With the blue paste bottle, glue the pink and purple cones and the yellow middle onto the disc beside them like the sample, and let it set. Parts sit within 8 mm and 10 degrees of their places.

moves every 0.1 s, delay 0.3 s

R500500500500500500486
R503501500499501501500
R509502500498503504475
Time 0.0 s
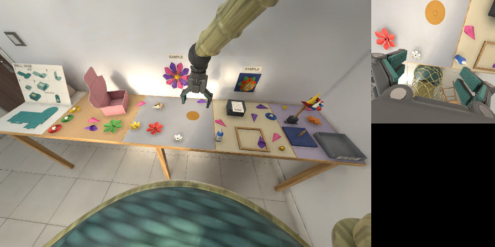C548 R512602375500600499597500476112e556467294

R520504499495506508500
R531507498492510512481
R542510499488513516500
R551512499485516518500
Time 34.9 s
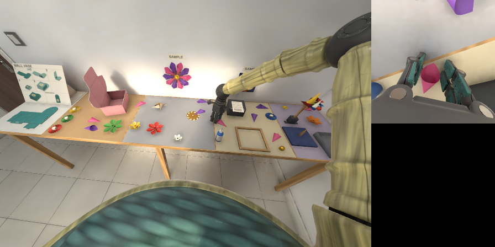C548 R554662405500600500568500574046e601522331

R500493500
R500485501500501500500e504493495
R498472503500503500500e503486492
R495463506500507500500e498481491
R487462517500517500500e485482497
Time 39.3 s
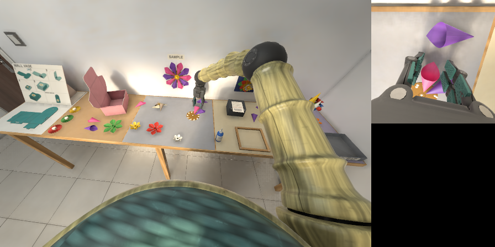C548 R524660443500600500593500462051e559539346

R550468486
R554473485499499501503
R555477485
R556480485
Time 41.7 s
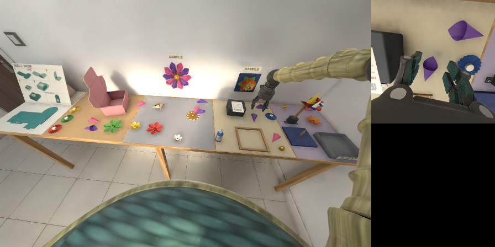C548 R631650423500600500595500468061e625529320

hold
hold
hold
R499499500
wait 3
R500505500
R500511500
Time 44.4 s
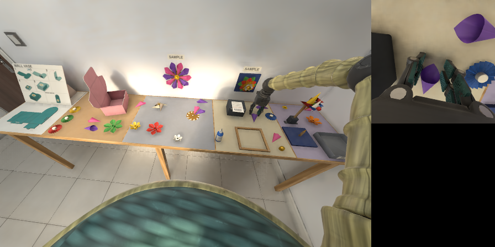C548 R631663424500600500595500468045e624536324

hold
R500494500
R500487500
R500475498e503485492
R499464495500498500500e505478487
R498455489500495500500e506469481
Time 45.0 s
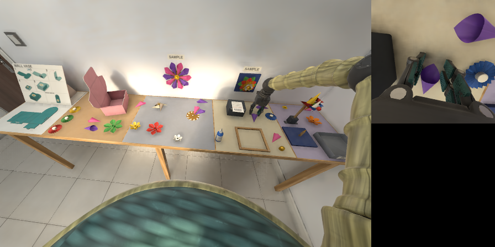C548 R631662424500600500595500468045e624536324

R494452485500493500500e505464478
R480456486500491500500e499465482
R465464490499490500500e492470488
R452474497499490500500e484476497
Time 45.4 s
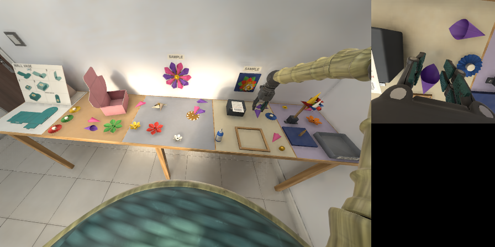C548 R631648421500600500596500471045e626526318

R444482502499491500500e478482504
R440489504499492500500e474487509
R440494506500492500500e473492512
R440498508500492500500e472495514
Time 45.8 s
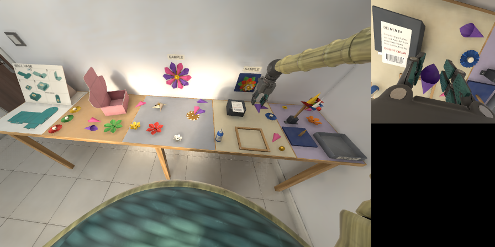C548 R618632417500600501599500484045e623513313

R441501509500493500500e472499516
R441505510500494501500
R441508510500494501500
R442511512500493500500
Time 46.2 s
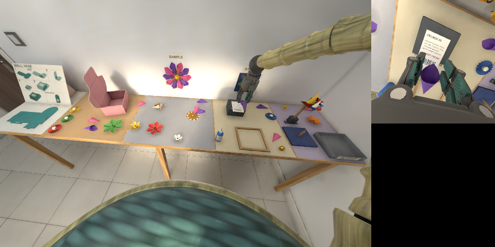C548 R592629420501600500600499497045e611508318

R443513513500494500500e468513520
R443513515500494501500e469517520
R445514516500495501500e467518520
R445513518501495500500e465519520
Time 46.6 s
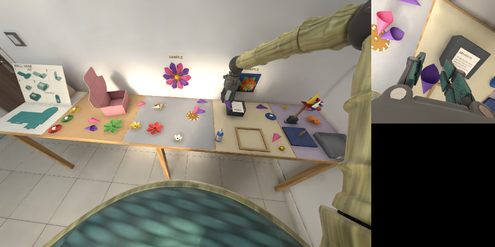C548 R567632424500600500600500506045e596510326

R445513519501496500500e464522519
R446513520501496500500e462525519
R447514521500496500500
R449515520500497500500
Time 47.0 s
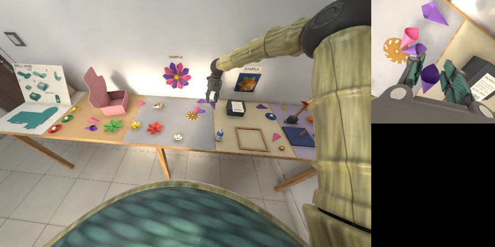C548 R542638431500600500599500514045e581518335

R454515519501498500500
R464515516501498500500
R474515512
R486514507
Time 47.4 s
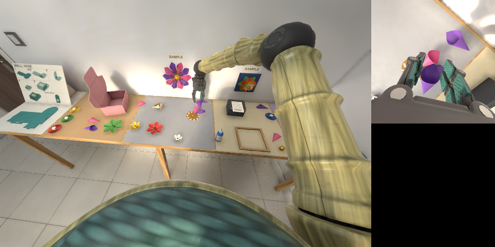C548 R519644440500600499598500520045e564530343

R494511503
R499505501
hold
hold
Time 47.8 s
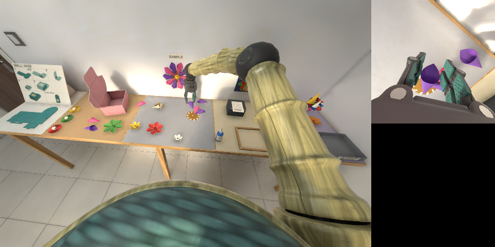C548 R506651445500600499598500522045e553541346

hold
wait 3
R501500500
hold
hold
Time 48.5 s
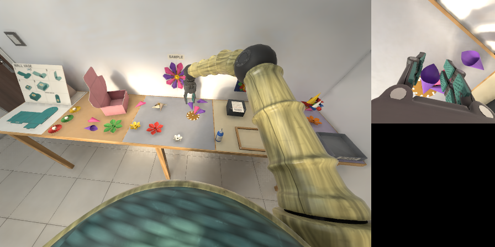C548 R506652445500600500598500522045e553542347

hold
R499504500500499500500
R499508500500498501500
R500512500e504509502
R500513500500499500500e503510502
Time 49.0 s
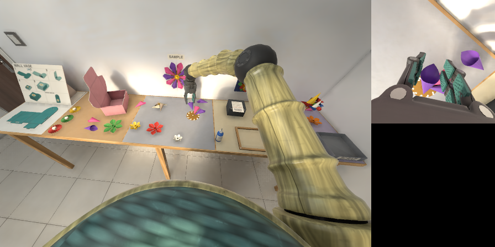C548 R506652445500600500598500522045e553542347

R500513500
R500512500
R500510500
R500506500
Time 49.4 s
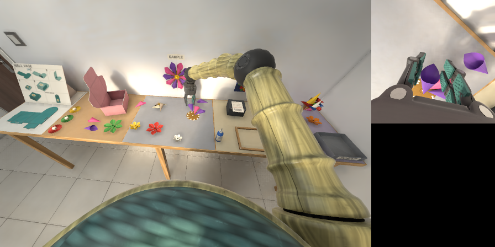C548 R506657445499600500597501524045e553545348

R500503500
R500502500
hold
R500500500500500500505
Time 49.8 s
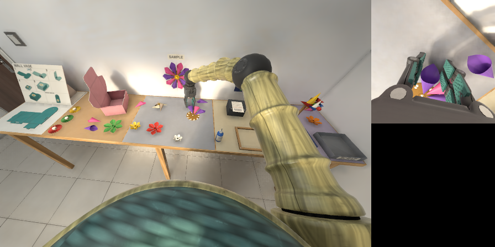C548 R506661445500600500597501524045e553548348

hold
hold
hold
hold
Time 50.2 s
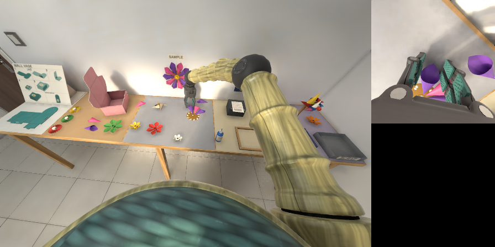C548 R506662445500600500597500524047e553549348

hold
R500494499
R501487498
R506476495501501500500
R513469488501502499500
R525466479500504499500
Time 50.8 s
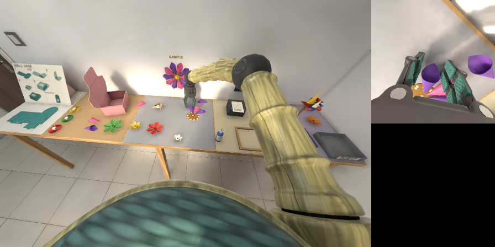C548 R506661445500600500597500524050e553548348

R535468471500505499500e531451482
R542472466500506498500e534451478
R543475464500507498503e532454476
R544478464501508498500
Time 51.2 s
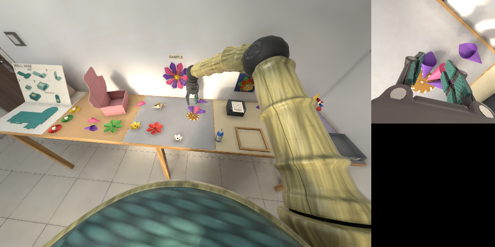C548 R512649440501600501598499521050e559533344

R546480464501508498500
R547483464501509498500
R549486465501510497500
R550490466501511496500e518469473
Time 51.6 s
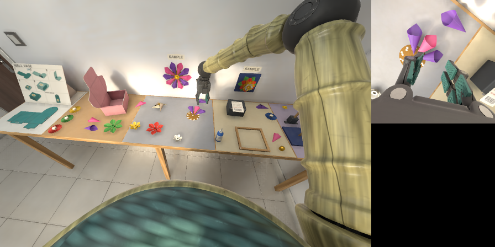C548 R531638425503600503599496510053e572512334

R552493468502512496500
R554497470503514496500
R555500472504516496500
R555503475504517496500e502483484
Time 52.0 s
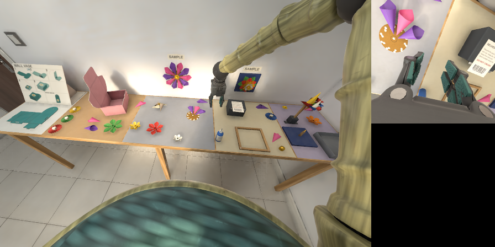C548 R552632410508600505600492496053e581496321

R557504478505518496500e501487487
R559503480505517495500e498488489
R558502480505516495500e498491491
R557503481505515496500
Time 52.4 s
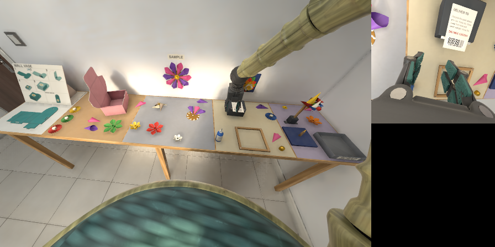C548 R576632398515599509595488472053e584486312

R558505482505513497500
R559507483505511497500
R558508483504510497500
R557509483504509498500e516505500
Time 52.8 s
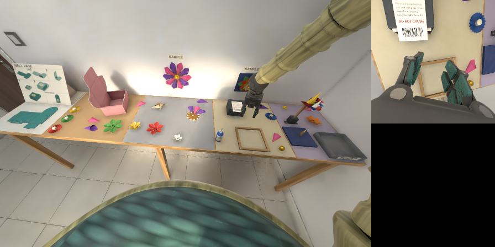C548 R601633390523597512585487449053e585482308

R557512484504507498500e521508500
R555515484503506498500
R549516485502505498500
R539516488502504498500
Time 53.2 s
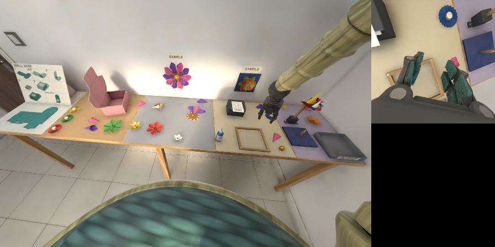C548 R627636382527595515576488436053e591483306

R528517491
R516514495501501499500
R507510498
R502505499500501499500
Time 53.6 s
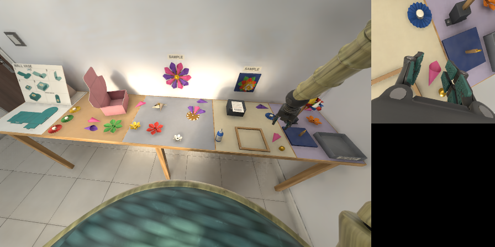C548 R648643376530594517570490429053e599488307

hold
hold
hold
hold
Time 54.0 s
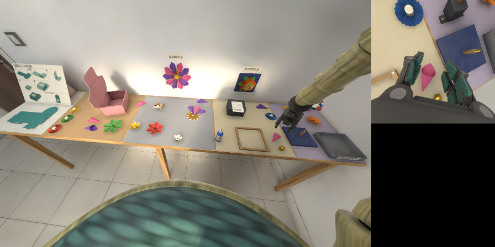C548 R653648374531593517569490428053e601492310

hold
hold
hold
R498505499
R497511498
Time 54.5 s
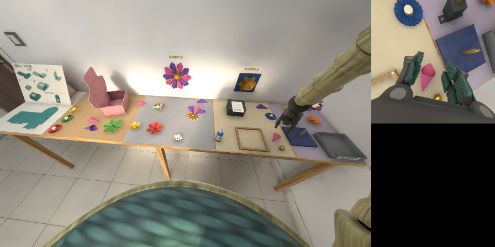C548 R653648374532593517569489428053e600492310

R497517498500501500500
R499520498
R500519498
R501516498
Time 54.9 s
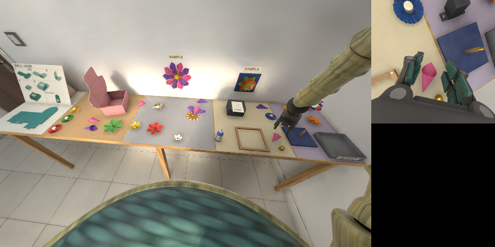C548 R652651374532593517569490428053e599493312

R501510498
R500506499
hold
hold
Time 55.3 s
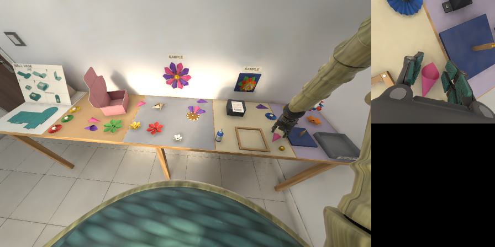C548 R652659373532593516568489428053e597499318

R499499500500500500490
hold
R500500500
hold
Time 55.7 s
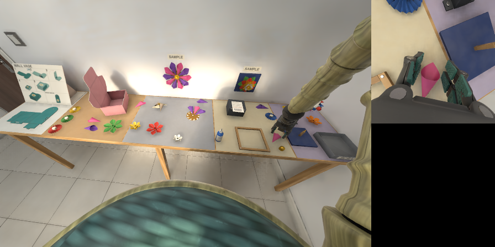C548 R652660373532593516568490428053e597500319

hold
R500500500500500500497
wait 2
R499494500
R497486501500499500500
R493474503497494500500e508481480
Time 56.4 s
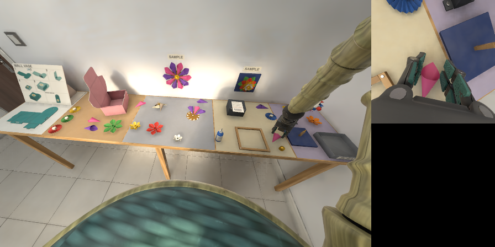C548 R652660373532593516568490428045e597500319

R487466504494488499500e514476472
R479467505491480499500
R473472506487472499500
R469479507486469499500
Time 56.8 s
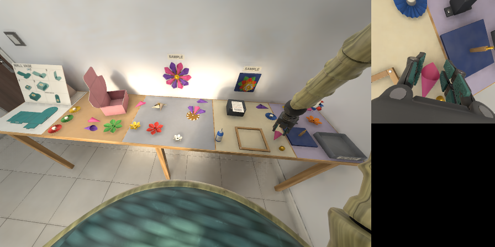C548 R650652374531594515573487432045e598495314

R467483507486468499500
R464486506486467500500
R463486507487467501500e523503487
R462488507487468502500e521505491
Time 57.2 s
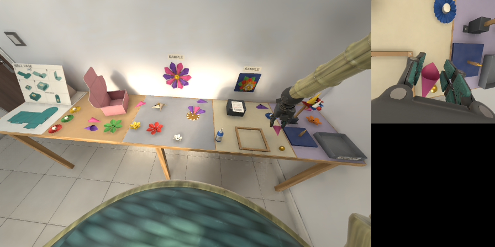C548 R638641377527596510593477470045e606487303

R461489506487468502500e516507496
R459490507488467502500
R457491507489467503500
R457492506489467504500
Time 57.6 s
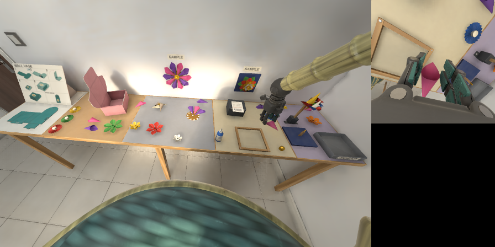C548 R622635379523597503595477523045e614488298

R457493506489467505500e509514507
R456494507489467505500e508515509
R456495507490467505500e505516512
R456496506491467506500
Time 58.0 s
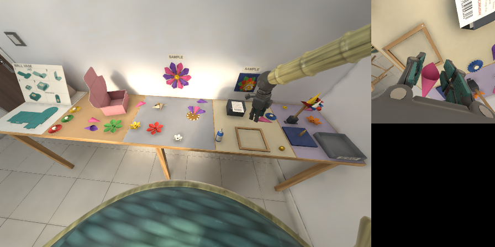C548 R603631382519598497572489569045e617491299

R456497506491467507500
R456498506491467507500
R456500507491467508500
R456501506492466508500e498523519
